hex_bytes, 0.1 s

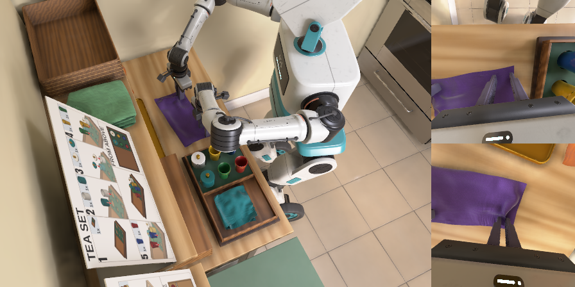R -125 1215 931, -4 100 7, -53 -9 85, 12. L -16 1216 755, 0 100 1, 52 1 -85, 37. Base. Camera 1230, 2 87 49, 100 -3 0

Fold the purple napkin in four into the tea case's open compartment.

800800800800800800EBC800800800800800800B59800800800
